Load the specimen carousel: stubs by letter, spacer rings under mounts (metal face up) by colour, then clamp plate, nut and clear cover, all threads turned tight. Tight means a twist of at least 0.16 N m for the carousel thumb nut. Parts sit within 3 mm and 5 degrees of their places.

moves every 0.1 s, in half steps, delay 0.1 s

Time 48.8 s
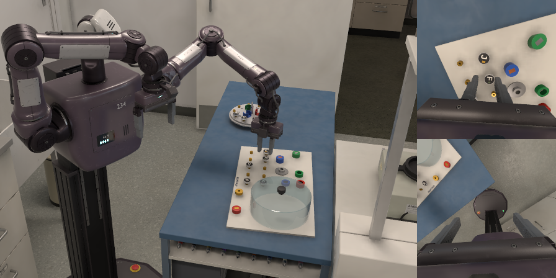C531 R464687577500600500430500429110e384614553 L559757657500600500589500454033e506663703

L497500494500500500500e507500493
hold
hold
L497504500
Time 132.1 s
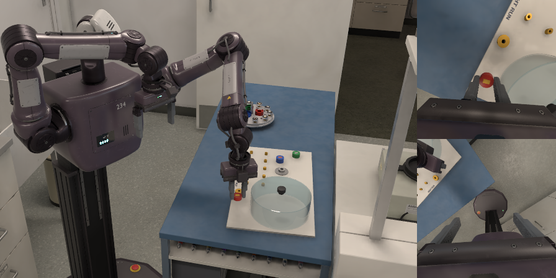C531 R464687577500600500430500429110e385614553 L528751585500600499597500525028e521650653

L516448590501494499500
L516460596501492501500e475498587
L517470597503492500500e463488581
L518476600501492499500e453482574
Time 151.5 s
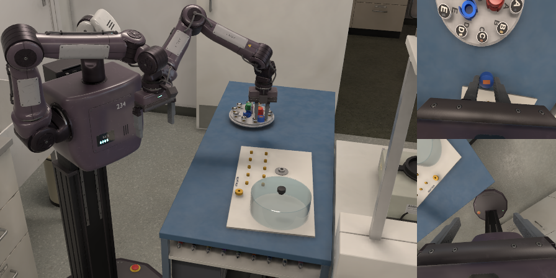C531 R464687577500600500430500429110e385614553 L556745709500600500600500496028e485643706

L468504594
L466506593
L469510587
L473514577
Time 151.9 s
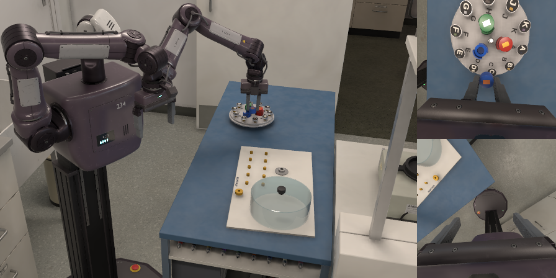C531 R464687577500600500430500429110e385614553 L550746728500600500600500496028e482643707

L480516556
L487516534
L493510516
L496502504
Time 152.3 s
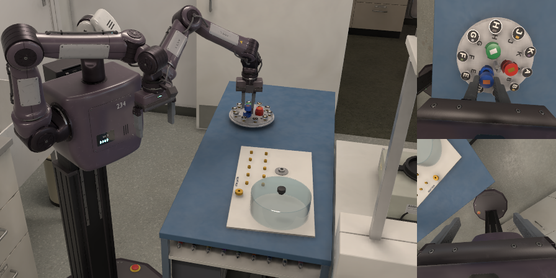C531 R464687577500600500430500429110e385614553 L546750739500600500600500496028e482645709

L496498499
hold
hold
hold
L499504499
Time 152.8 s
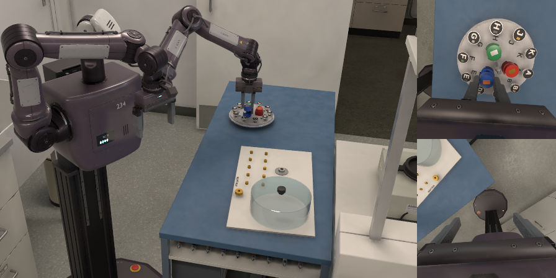C531 R464687577500600500430500429110e385614553 L546750739500600500600500496028e482645709

L499508499
L497512500
L497516500
L497516500
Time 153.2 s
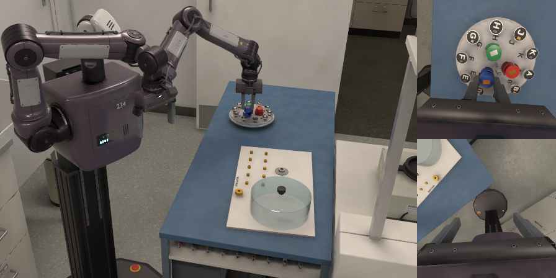C531 R464687577500600500430500429110e385614553 L546753739500600500600500496028e483647710

L496510501
L497504500
hold
L497498500
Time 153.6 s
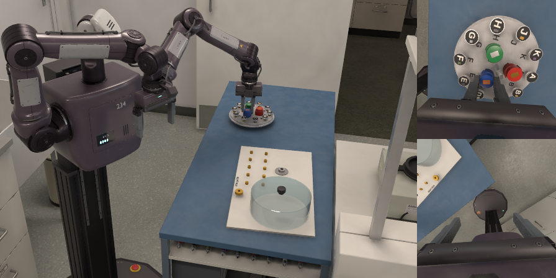C531 R464687577500600500430500429110e385614553 L546755739500600500600500496028e483648710

hold
L497498500500500500511
hold
hold
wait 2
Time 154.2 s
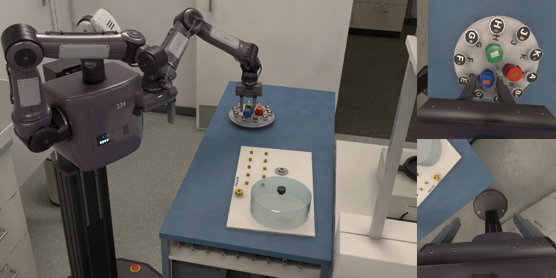C531 R464687577500600500430500429110e385614553 L546755739500600500600500496039e483648710

hold
L496494499500500500494
L497478497
L498460493
L502454474
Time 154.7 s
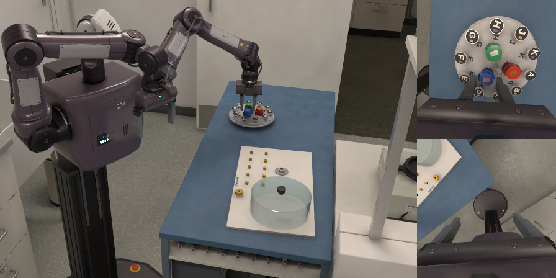C531 R464687577500600500430500429110e385614553 L547752738500600500600500496039e483647710

L509460450
L517470428
L522482408
L525494399
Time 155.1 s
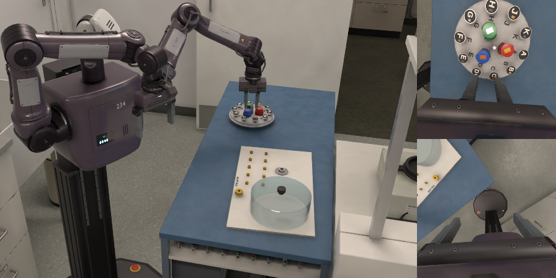C531 R464687577500600500430500429110e385614553 L550744723500600500600500496033e482642707

L523500398
L522504399
L523508401
L525510399
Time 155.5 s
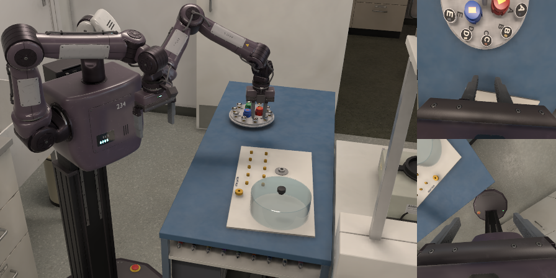C531 R464687577500600500430500429110e385614553 L557745700500600500600500496033e487644705

L523512398
L522514399
L523516401e553526479
L523516401
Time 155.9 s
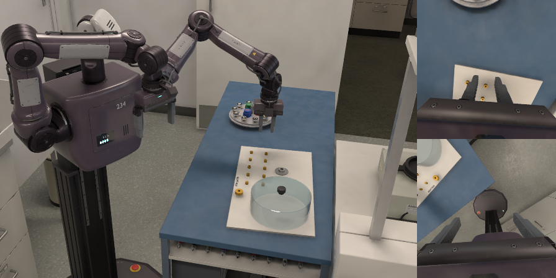C531 R464687577500600500430500429110e385614553 L562748680500600500600500496033e494648704

L523516401
L523518401
L522520402
L522518408e550514442
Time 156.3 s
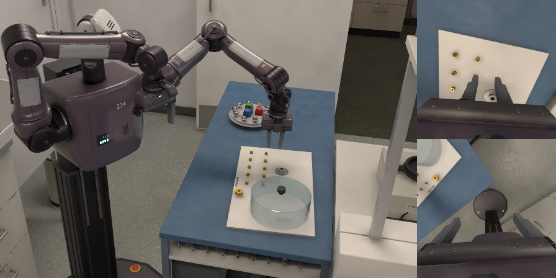C531 R464687577500600500430500429110e384614553 L568753656499600500600501496033e510657695

L520518416e543498436
L513514432
L506512453
L502506477
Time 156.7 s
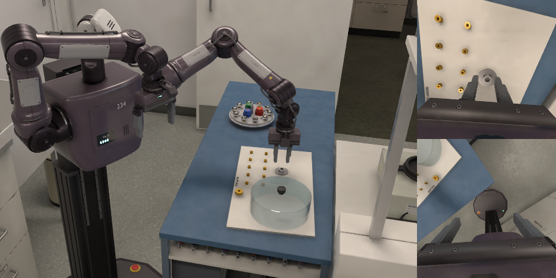C531 R464687577500600500430500429110e384614553 L572757642499600501600501496033e517657685

hold
hold
hold
hold
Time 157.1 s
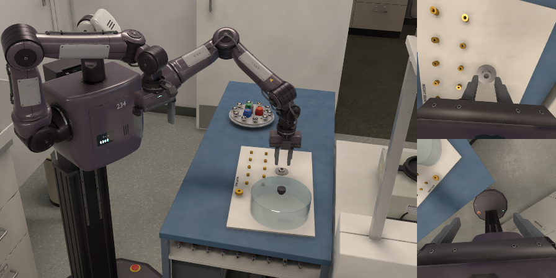C531 R464687578500600500430500429110e384614553 L572758640500600500600500496033e518657682

hold
L497506500
L497514500
L497520500
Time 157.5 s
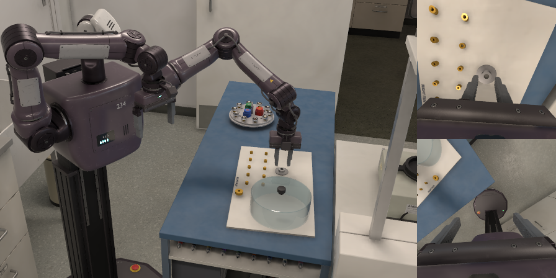C531 R464687577500600500430500429110e385614553 L572759640499600500600501496033e518657682

L497522500
L497520500
L497514500
L497508500
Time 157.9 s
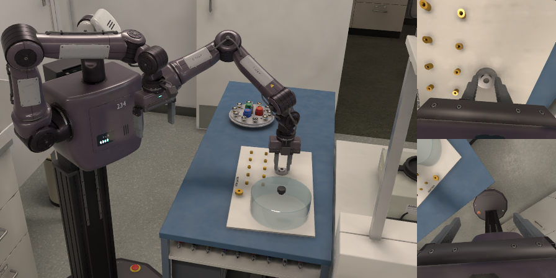C531 R464687577500600500430500429110e385614553 L572764640500600500600500496033e519659681

hold
hold
L497496500499500499467
hold
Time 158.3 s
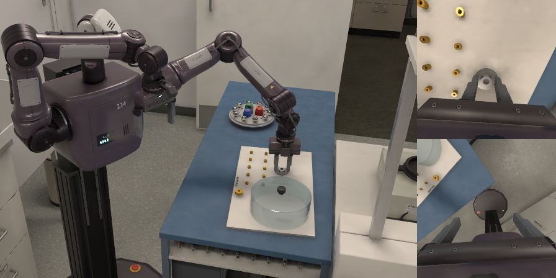C531 R464687577500600500430500429110e384614553 L573765640500600500600500496033e520659681

hold
hold
hold
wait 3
L496476504
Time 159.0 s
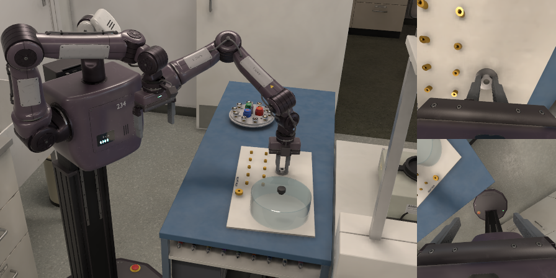C531 R464687577500600500430500429110e385614553 L573765640500600499600500496021e519660682

L493454513
L488440536
L484440563503500500500
L480446584
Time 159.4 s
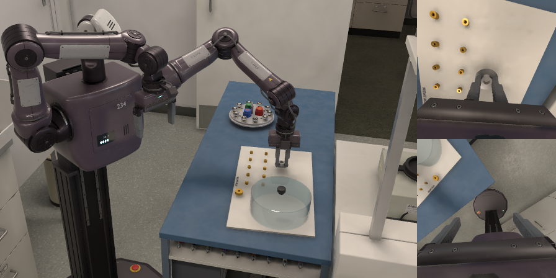C531 R464687577500600500430500429110e384614553 L571755645500600499600500496021e514657690

L479456597e454494556
L477468602e450482546
L477472605
L477476605500500500500
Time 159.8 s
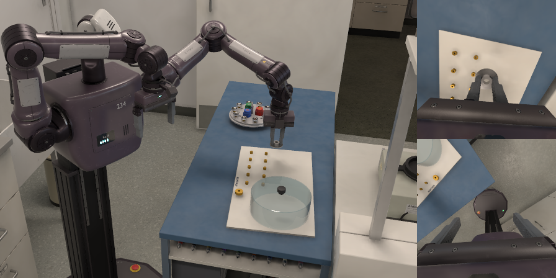C531 R464687578500600500430500429110e384614553 L567747667500600500600500496021e502653701

L475480604
L475482607
L477484605
L477488605
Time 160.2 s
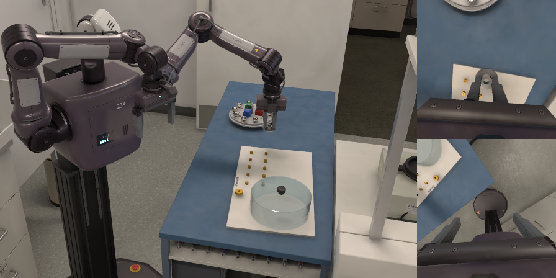C531 R464687577500600500429500429110e384614553 L563743687500600500600500496021e493649705

L478490607
L477490605
L477492605
L477494605
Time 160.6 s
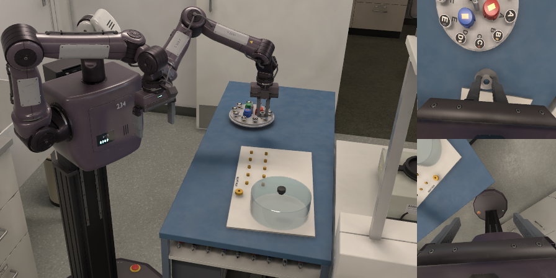C531 R464687577500600500430500429110e385614553 L558741711500600499600500496021e486646707

L478496604
L479498599
L479502591
L483506570
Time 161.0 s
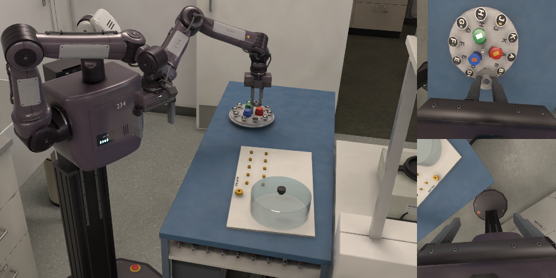C531 R464687577500600500430500429110e385614553 L554741736500600499600500496021e485646708

L487508546
L493504521
hold
hold
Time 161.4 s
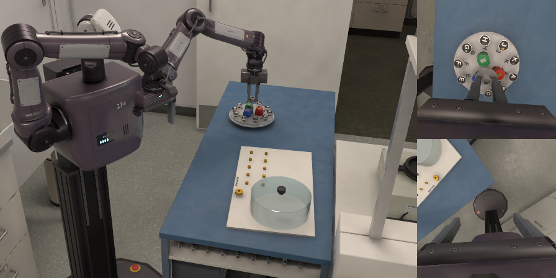C531 R464687578500600500430500429110e385614553 L552743745500600500600500496021e486648709

L496498499
hold
L497500500
L497504500
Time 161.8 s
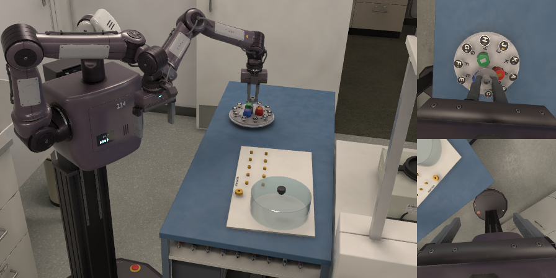C531 R464687577500600500430500429110e384614553 L552743745500600500600500496021e486648709

L497508500
L497510500
L497514500
L499520499
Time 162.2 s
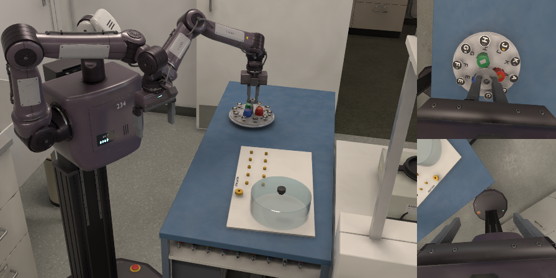C531 R464687577500600500430500429110e385614553 L552746745500600500600500496021e486649710

L499522499
L497520500
L496516499
L496512499
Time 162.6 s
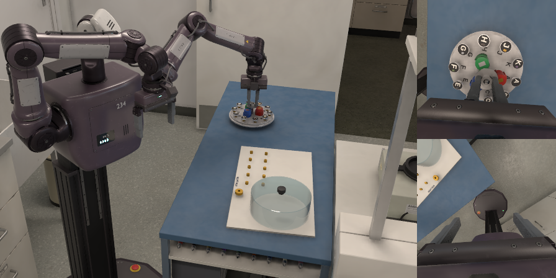C531 R464687577500600500430500429110e385614553 L552750745500600500600500496022e487652711

L497508500
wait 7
L497500500500500500511
hold
hold
hold
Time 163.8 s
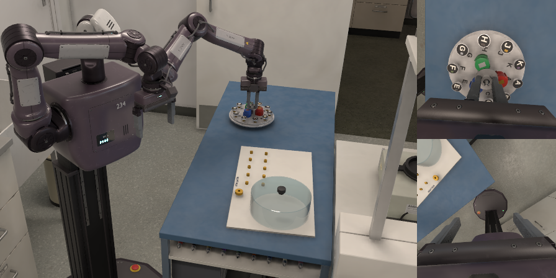C531 R464687577500600500430500429110e385614553 L552752745500600500600500496021e488652711

hold
hold
hold
hold
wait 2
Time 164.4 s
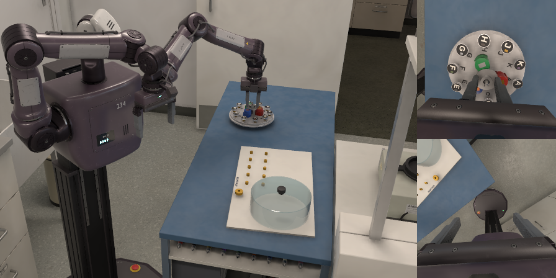C531 R464687577500600500430500429110e385614553 L552752745500600500600500496032e488652711

L497486497500500500504
L496466496
L493456482
L488458455500498500500
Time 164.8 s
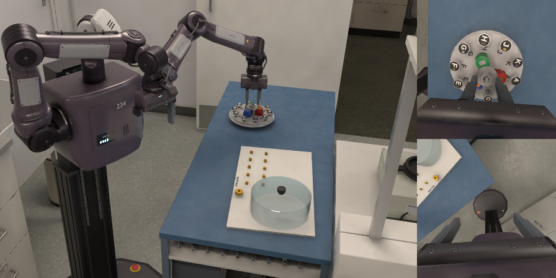C531 R464687577500600500430500429110e385614553 L552747744500600500600500496036e487651710

L486466428500494500500
L483476408500490500500
L482488397500488500500
L482496394500488500500
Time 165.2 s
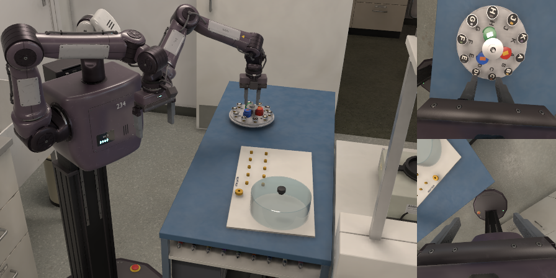C531 R464687577500600500430500429110e385614553 L549741727500600500600500502036e480645710

L481500393500488500500
L480502394499488499500
L481504396497488500500
L482508394499488501500
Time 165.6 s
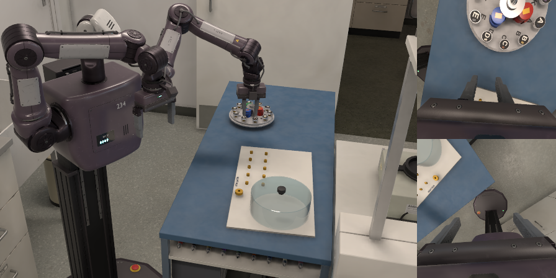C531 R464687577500600500430500429110e385614553 L545742700501600500599499512036e475645712

L481510393500488500500
L481510393500488500500
L481512393499486501500
L480514394499486501500
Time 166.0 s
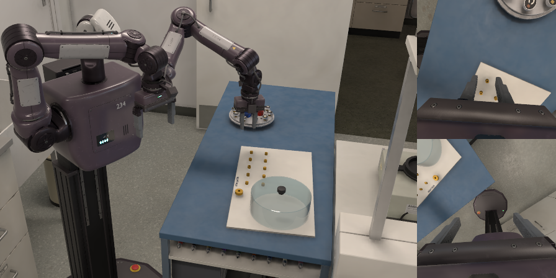C531 R464687577500600500430500429110e385614553 L542745677500600501598500522036e481650712

L481512396499488499500e554526488
L481512396499488499500e560514472
L482514394500488500500e567510465
L482516394499488501500e570506453
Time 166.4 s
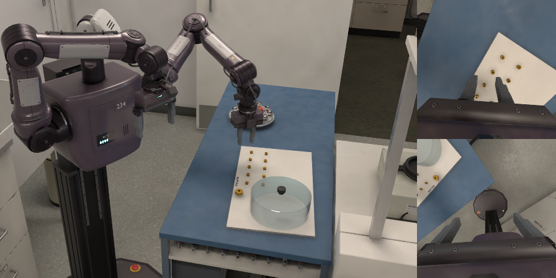C531 R464687577500600500430500429110e385614553 L538748653500600501595499531036e494653707

L481516401497488500500e565510449
L483514414499490499500e560522458
L486512422499490499500e554518455
L489512422499490499500e548498441
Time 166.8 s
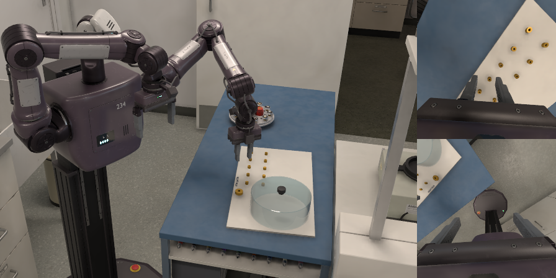C531 R464687577500600500430500429110e385614553 L535752633500600501592500539036e508656697

L486512417500490500500e545480421
L483514411499490501500e539474413
L483518408499490501500
L484518418499490499500
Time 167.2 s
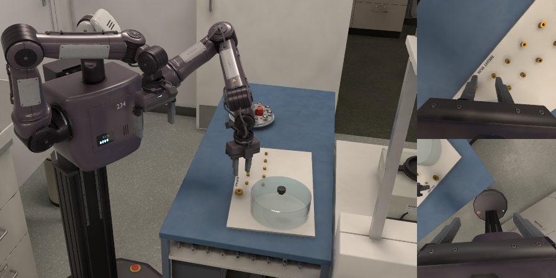C531 R464687577500600500430500429110e385614553 L533755617500600501589500545036e515652684

L486514437499492499500
L491508461
L495502482
hold
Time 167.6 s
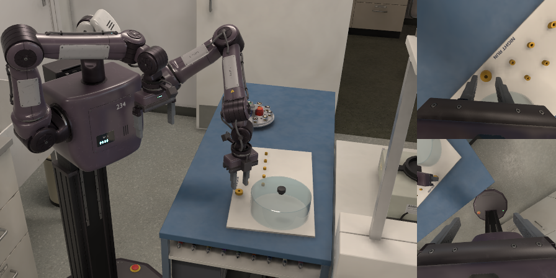C531 R464687577500600500430500429110e385614553 L531758605500600501587500549036e519650668

hold
hold
L497506500
L497516500
